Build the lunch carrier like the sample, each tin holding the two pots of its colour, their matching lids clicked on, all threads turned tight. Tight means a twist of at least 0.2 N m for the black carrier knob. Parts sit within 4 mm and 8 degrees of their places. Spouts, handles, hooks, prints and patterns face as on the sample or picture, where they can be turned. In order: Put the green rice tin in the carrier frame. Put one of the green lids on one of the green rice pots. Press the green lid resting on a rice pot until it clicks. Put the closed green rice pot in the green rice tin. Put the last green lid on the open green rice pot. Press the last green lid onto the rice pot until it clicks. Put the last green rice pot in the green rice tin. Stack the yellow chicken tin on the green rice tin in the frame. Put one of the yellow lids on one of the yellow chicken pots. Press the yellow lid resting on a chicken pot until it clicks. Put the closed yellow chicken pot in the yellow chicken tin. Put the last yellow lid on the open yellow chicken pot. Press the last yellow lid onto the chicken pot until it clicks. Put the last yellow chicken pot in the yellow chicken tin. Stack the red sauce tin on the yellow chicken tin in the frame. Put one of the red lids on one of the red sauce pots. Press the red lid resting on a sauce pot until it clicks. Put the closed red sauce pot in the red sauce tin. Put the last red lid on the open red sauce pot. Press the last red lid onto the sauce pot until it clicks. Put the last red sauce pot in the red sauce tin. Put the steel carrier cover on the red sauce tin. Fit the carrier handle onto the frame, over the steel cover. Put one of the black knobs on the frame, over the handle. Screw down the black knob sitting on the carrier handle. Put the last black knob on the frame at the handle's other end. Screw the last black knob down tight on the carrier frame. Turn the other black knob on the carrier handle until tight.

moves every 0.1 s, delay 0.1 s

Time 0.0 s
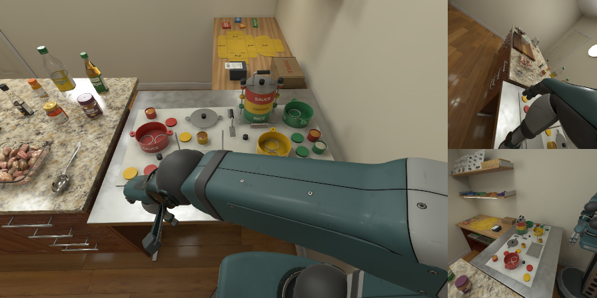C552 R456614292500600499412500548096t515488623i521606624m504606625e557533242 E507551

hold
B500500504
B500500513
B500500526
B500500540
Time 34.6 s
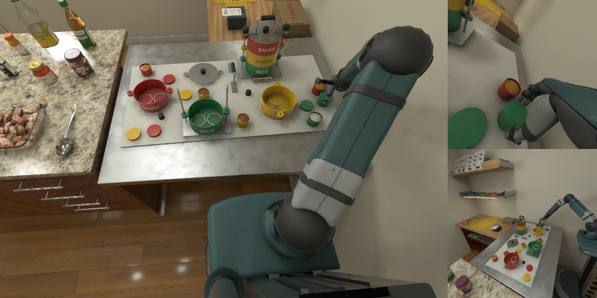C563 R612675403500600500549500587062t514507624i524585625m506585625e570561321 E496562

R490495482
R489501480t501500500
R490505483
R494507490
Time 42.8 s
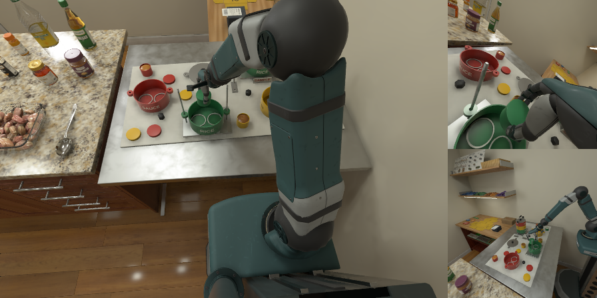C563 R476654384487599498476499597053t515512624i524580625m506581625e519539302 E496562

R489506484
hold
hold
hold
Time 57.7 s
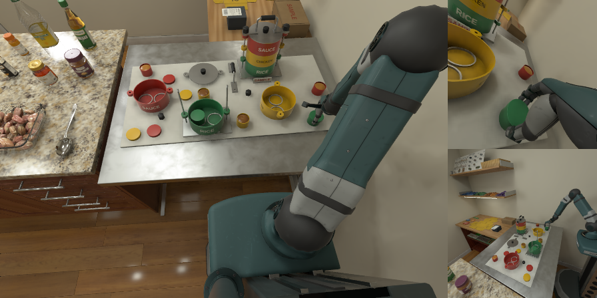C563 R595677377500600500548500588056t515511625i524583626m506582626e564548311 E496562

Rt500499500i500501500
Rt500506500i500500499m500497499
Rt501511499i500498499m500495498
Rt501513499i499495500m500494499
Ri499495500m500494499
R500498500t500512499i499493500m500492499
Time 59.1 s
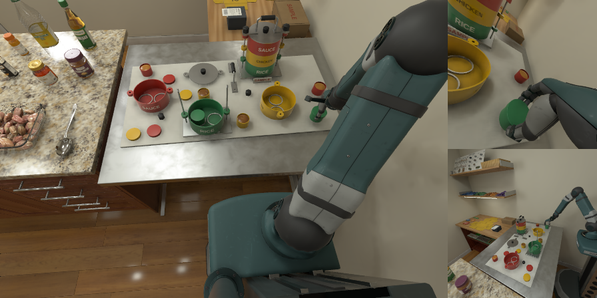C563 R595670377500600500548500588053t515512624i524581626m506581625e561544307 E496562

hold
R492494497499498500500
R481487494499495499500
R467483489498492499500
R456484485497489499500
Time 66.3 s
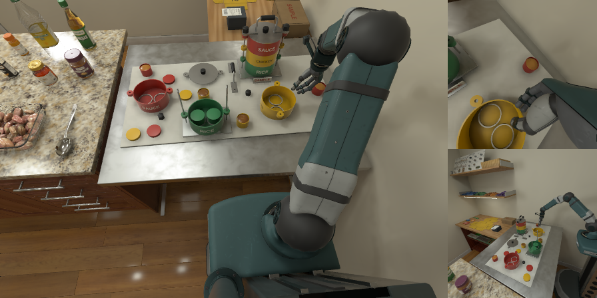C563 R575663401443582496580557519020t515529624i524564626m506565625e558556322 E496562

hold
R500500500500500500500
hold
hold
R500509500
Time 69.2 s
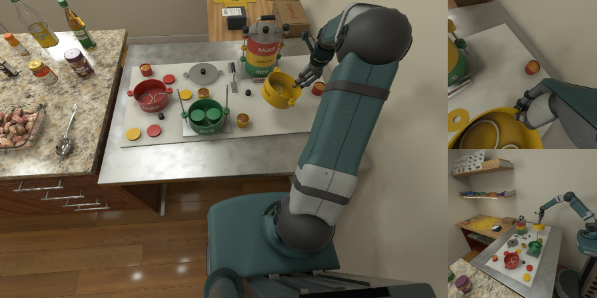C563 R571656401445583491578555528000t515541623i524551624m507554625e556554321 E496562

R463465501502481498500
R461466501502481498500
R460468501502481498500
R459470500502481498500
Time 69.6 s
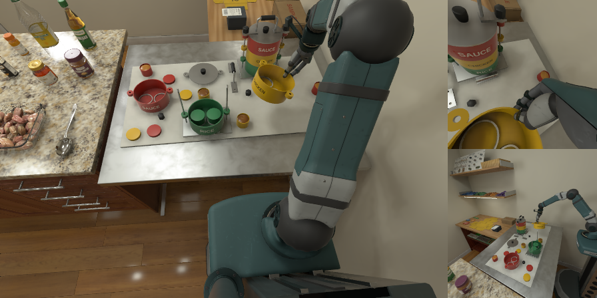C563 R556642401451585480569551551000t515541623i524551624m507554625e549547315 E496562

R458472499502481498500
R456474499502482498500
R455475499503482498500
R455477498503482498500
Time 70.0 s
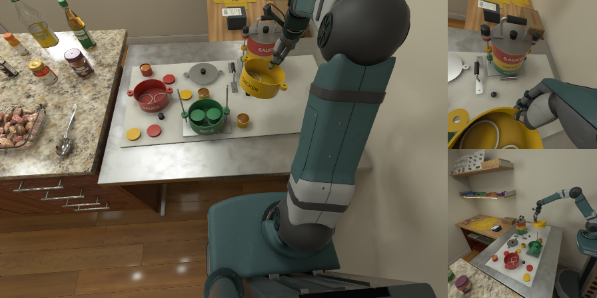C563 R540631401461587471555547569000t515541623i524551624m507553625e542542310 E496562

R454479497503481498500
R454481497504481498500
R453483497504482498500
R452485497504482498500
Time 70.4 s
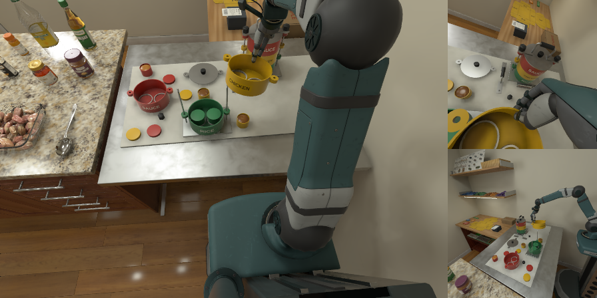C563 R522623400472590467535541584000t515541623i524551624m507554625e535539306 E496562

R450487496504482498500t508538477m497478485
R450489496504482498500
R450492495504482498500
R450494494505482498500
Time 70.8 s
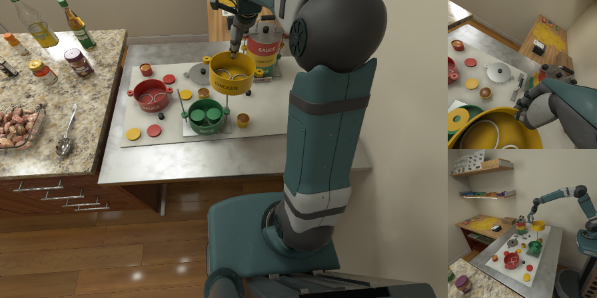C563 R503618398483593467513535593000t515541623i524551625m507553625e530538304 E496562

R449497493505482499500
R450498493505482499500
R453501493505483499500
R459504494505485499500
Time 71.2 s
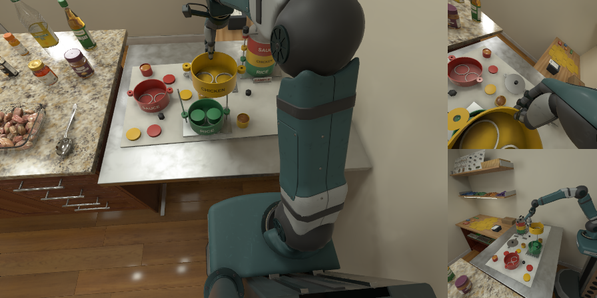C563 R484617397494596472489527595000t515541623i524551625m507553625e524539303 E496562

R470505495504488499500
R481505496503492499500
R491503498
R496501499500499500500
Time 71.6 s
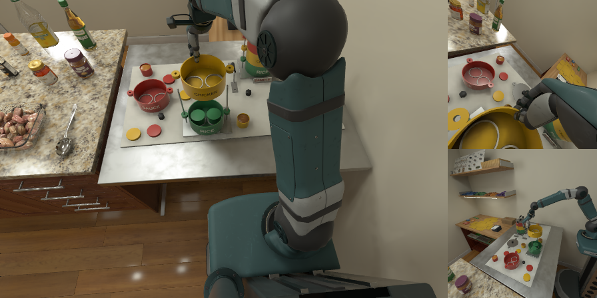C563 R474620395499597477474522594000t515541623i524551625m507553625e519539303 E496562

hold
hold
hold
hold
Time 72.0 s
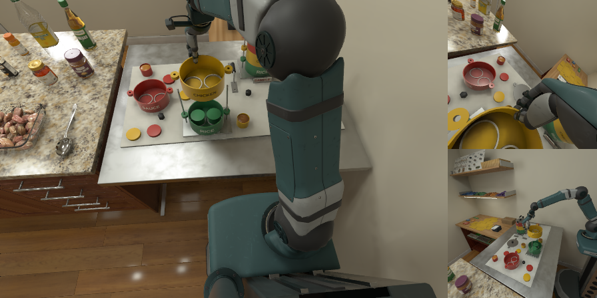C563 R473620395499597477474522594000t515541623i524551625m507553625e519540303 E496562

hold
R501512500496503500500t508537477i494479488m497478484
R501524499494506500500
R501530500495505500500
R500526500497503500500
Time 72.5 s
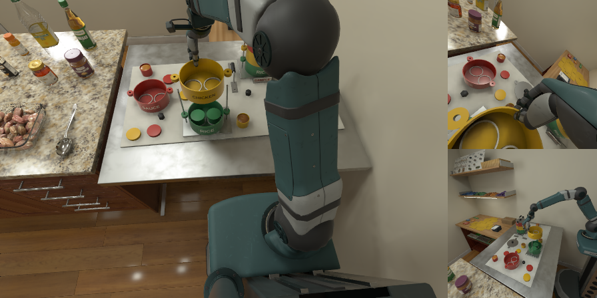C563 R473625395498596473478526594000t515541623i524551624m507553624e518541305 E496562

R501516499
R500506499
hold
hold
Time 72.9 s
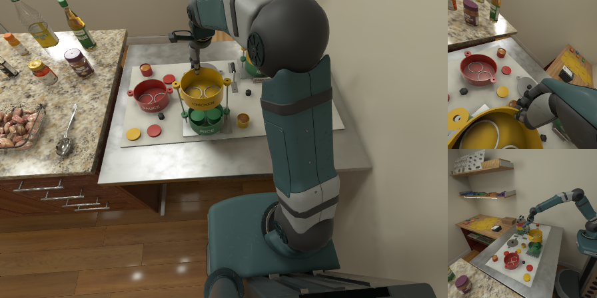C563 R473632395497596471480528594000t515541623i524551624m507553624e517543307 E496562

hold
hold
hold
R500503500
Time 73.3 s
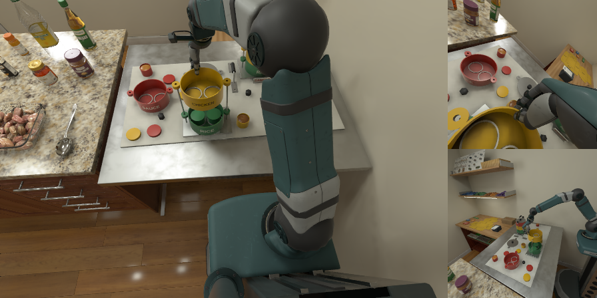C563 R473632395497596471480528594000t515541623i524551624m507553624e517543307 E496562

R500506500
R500508500500500500500
R500508500
R500508499
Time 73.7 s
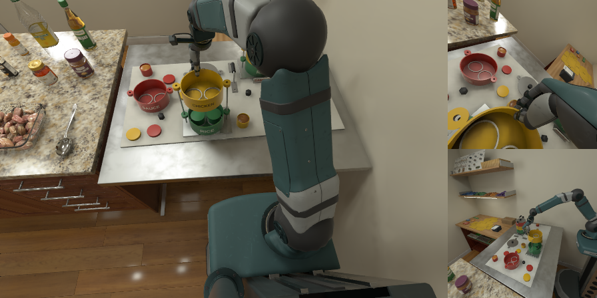C563 R473634395497596471480528594000t515541623i524551624m507553624e517543308 E496562

R500507499
R500504500
hold
hold
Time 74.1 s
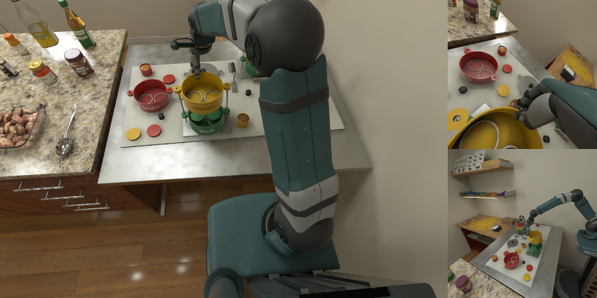C563 R473638395497596471480527594000t515541623i524551624m507553624e516544309 E496562

hold
hold
R500512500
R500524500
R500533499t508536478i494478488
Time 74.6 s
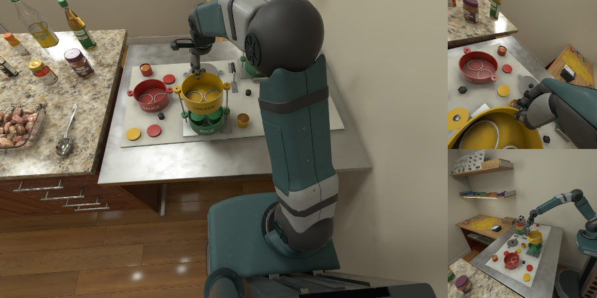C563 R473639395497596472480527594000t515541623i524551624m507553624e516545309 E496562

R499533500
R500530499
R501524500
R500518500
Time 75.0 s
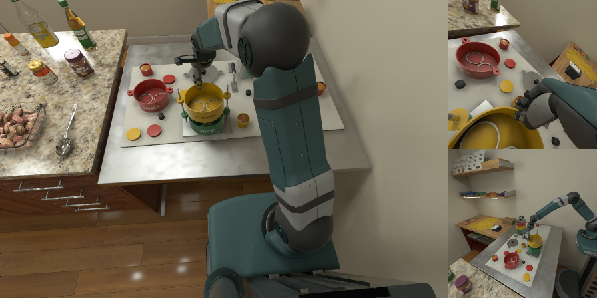C563 R473652395497596471480527594000t515541623i523551625m507553624e514549314 E496562

R500513500
hold
hold
R500500500
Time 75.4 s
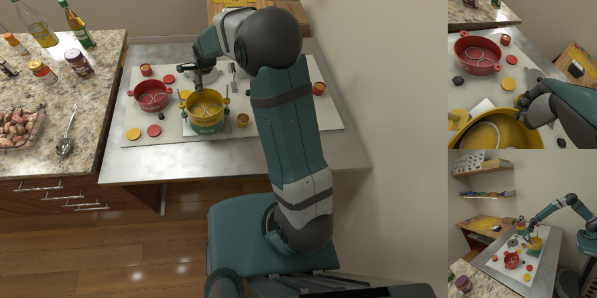C563 R473658395497596471480527594000t515540623i523551624m507552624e513551316 E496562

hold
R500501499500500500500t506529485i496483491m498484490
R500500500t502511496i499494497m499494497
R500499500t500499500i500501500m500501500
Rt500497500i500503500m500503500
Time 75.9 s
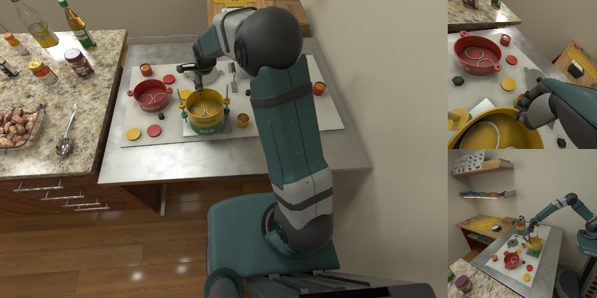C563 R473658395496596472480527594000t515540623i523551625m506552624e513551316 E496562

R500497500t500496500i500505500m500505500
R500488500t501493500i500509500m500509500
R498479500500499500500t501493501i500509501m500508501
R486478500500496500500t501483501i500518501m500518502
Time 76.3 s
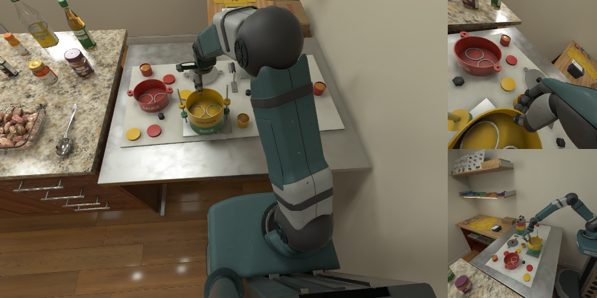C563 R473656395497596472480527594007t514535623i523557625m506558624e514550315 E496562

R471483501501493499500t500474501i500527501m500526502
R456492499502490499500t500477500i500524500m500523500
R446500494502487500500
R443506488503486500500
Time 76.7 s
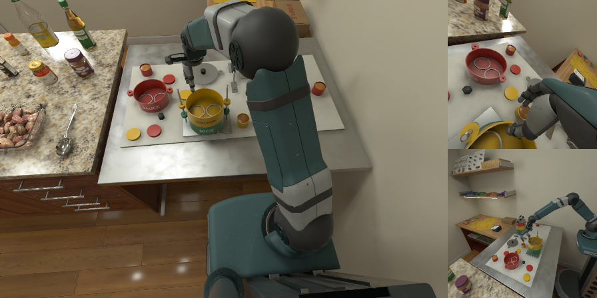C563 R463649395500596473472526592058t515511625i523584626m506584626e510550314 E496562

R444510482504486501500
R447514477505486501500t500499500
R449517473505486502500t500499500
R451519470506486503500
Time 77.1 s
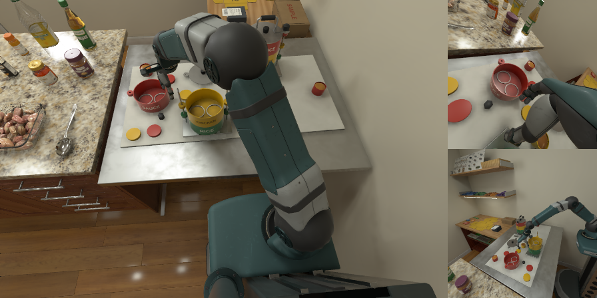C563 R441653389505597478454522586068t515505624i523589625m506589625e500555313 E496562

R453521468506486503500
R455521466506487503500
R457522465506487504500
R458521464507487504500
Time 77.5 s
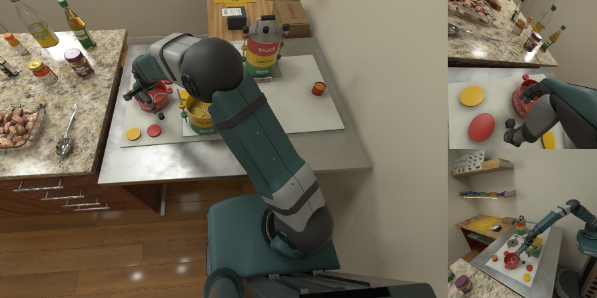C563 R421661378505599487437513576069t515505624i523589625m506589625e491559310 E496562

R459521465507487504500
R466518471506489504500
R475514478505492503500
R486507488503495502500
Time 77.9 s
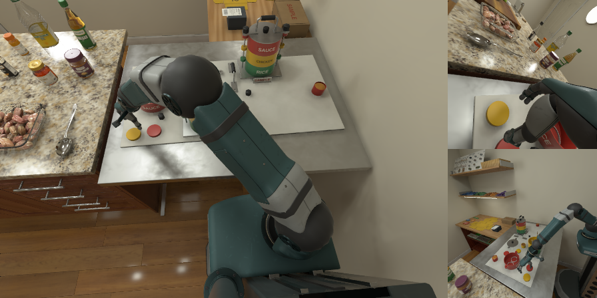C563 R405670365502600497424503565069t515505624i523589625m506589625e483563306 E496562

R494503495
hold
hold
hold
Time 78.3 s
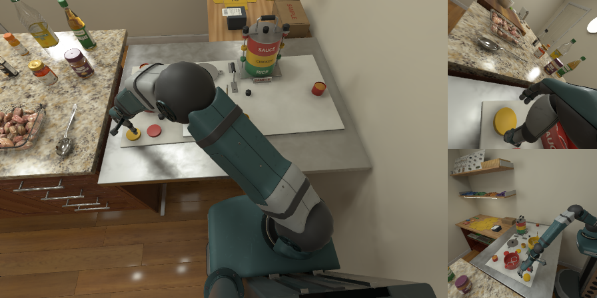C563 R401672362500600500421500561069t515505624i523589625m506589625e481565305 E496562

R500509500
R501518500
R501524500
R500524500
R500519500
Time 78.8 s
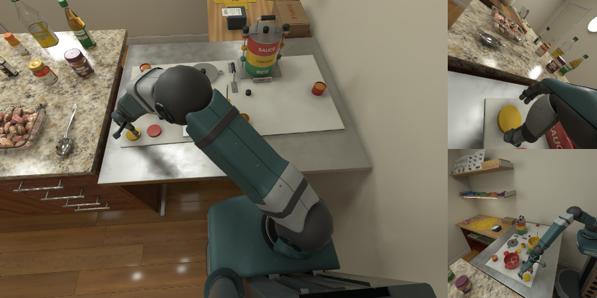C563 R402678362500600500421500561069t515505624i523589625m506589625e479568306 E496562

R500513500t500506500i500495500m500495500
R500506500
R500503500t500506500m500495500
Rt500505500i500495500m500495500
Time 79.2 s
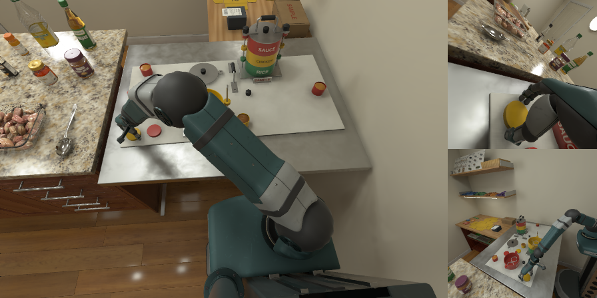C563 R401684362500600500421500561061t515509624i523585625m506585625e478572308 E496562

Rt500504500m500495500
Rt500499500i500495500m500501500
Rt500503500i500499500m500499500
Rt500509500i500498500m500497500
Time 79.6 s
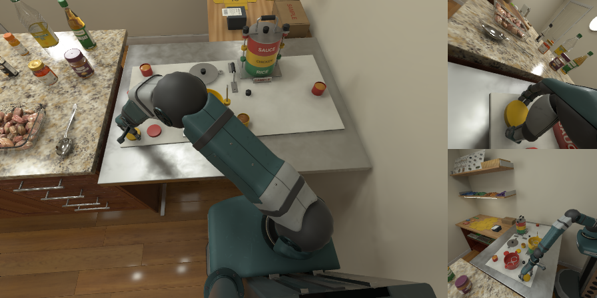C563 R401684362500600500421500561057t515510624i523581626m506583625e478572308 E496562

Rt501514499i500496499m500494499
hold
Rt501513499i500494500m500493499
R501499499
R503491498i499494500
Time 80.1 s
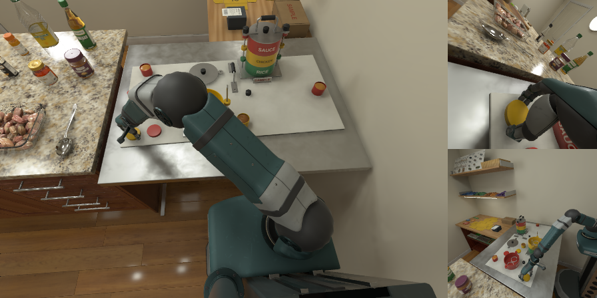C563 R401684362500600500421500561054t515513624i524581625m506582625e478572308 E496562

R507481496501500501500
R521475490502500502500
R535475485502501502500
R546475483502502501500
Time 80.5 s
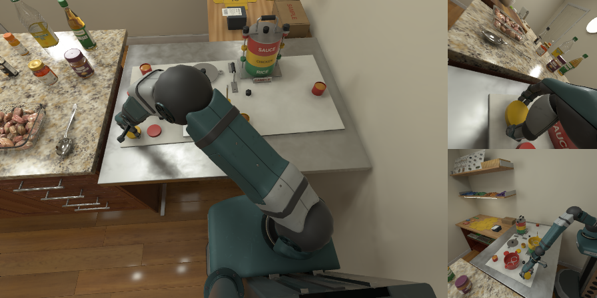C563 R405678360499600501421498561053t515513625i524581626m506582625e481565305 E496562

R550475485501503500500
R552474489501504500500
R553474492501504499500
R554473497500505499500
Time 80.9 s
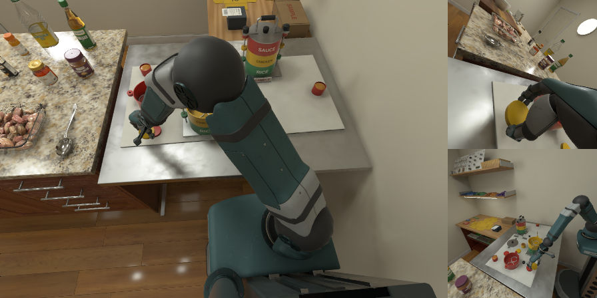C563 R424668354497600504423495564053t515513625i524581626m506582625e493549299 E496562

R554472501500507499500
R553470505500508499500
R552470507500508499500
R552469510500509499500
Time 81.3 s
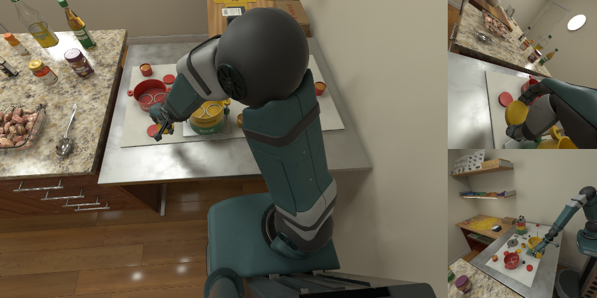C563 R445656353498600505429494571053t515513625i524581626m506582625e508537291 E496562

R552468512501510500500
R551468515501511500500
R551468516501512500500
R551469517502513501500
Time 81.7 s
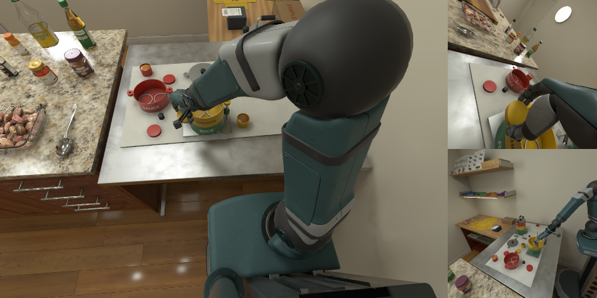C563 R465644357498600507440493580053t515513625i524581626m506582625e523530282 E496562

R552470517503513502500
R553472518504514502500
R555475519504514502500
R557483519505515502500
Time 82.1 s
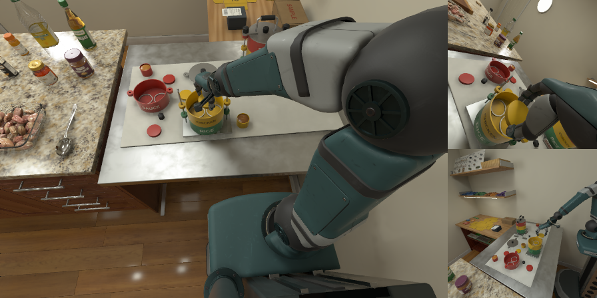C563 R485631363497599511455488589053t515513625i524581626m506582625e533527271 E496562

R558494519507516503500
R553514517508515503500
R546532514507513503500
R534547510506510502500
